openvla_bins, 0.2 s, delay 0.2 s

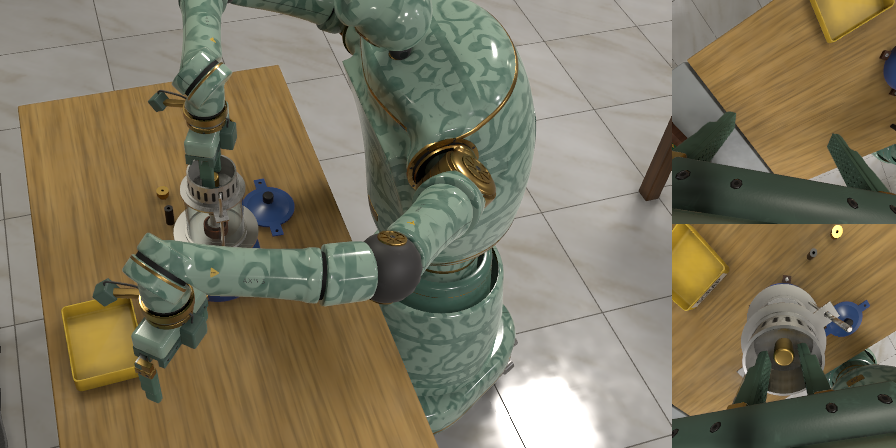R -211 -85 1521, -4 65 76, 15 -74 65, 33. L -220 188 1247, -4 65 76, 42 -68 60, 110. Base. Camera 1361, 5 -66 -75

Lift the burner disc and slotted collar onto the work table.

128 128 128 128 128 128 77 128 128 128 128 128 128 255 128 128 128
